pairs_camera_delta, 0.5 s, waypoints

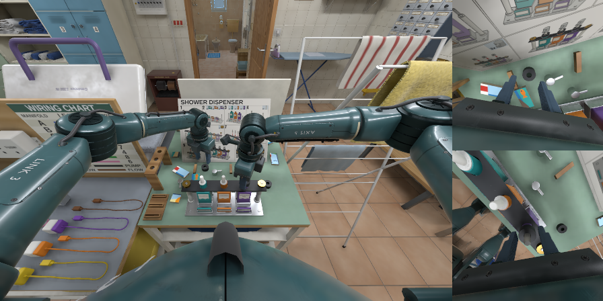R 65 99 508, 0 73 69, 41 -63 66, 42. L -103 37 679, 0 73 69, 87 34 -36, 46. Base. Head 0 44. Camera 563, 0 -72 -69

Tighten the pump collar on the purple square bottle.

R: position x=+0 y=+0 z=+0 grip=-18 | L: position x=+0 y=+0 z=+0 | base forward=+0 left=+0 turn_left=+0.0
